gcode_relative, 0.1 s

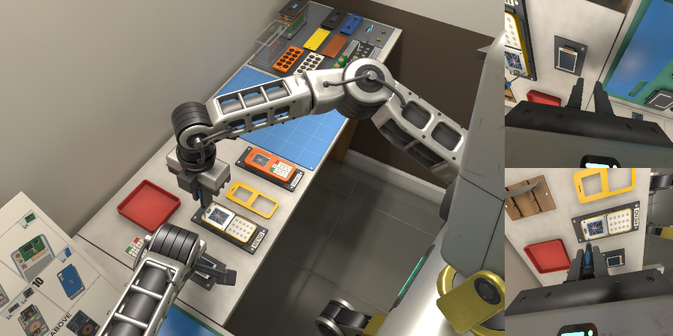R 500 39 108, 0 0 -100, -98 -18 0, 16. L 426 178 61, 20 -7 -98, -22 97 -11, 20. Base. Camera 160 307 759, 38 -48 -79, -76 -65 3

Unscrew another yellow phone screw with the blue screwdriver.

T1 G91 G1 X0.5 Y-0.1 Z0.0 A0.0 B0.0 C12.8 S0.0
